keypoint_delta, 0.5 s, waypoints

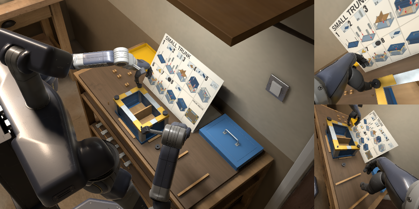R 65 1004 666, 0 100 0, 25 0 97, 34, tips 15 22 124, 23 71 126, 7 72 125, -10 40 66, -21 39 59. L -70 1082 1094, -1 100 0, -67 0 -74, 53, tips 10 -12 124, 24 -80 126, 6 -80 125, -10 -40 66, -21 -39 60. Base. Camera 1222, 0 76 65, 100 0 0

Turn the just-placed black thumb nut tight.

R500500499499500497501500505t500500501r500500499l499500499 L517500487507500501496500499t506498501i500500500m500500500r500500500l500500500 B500500500
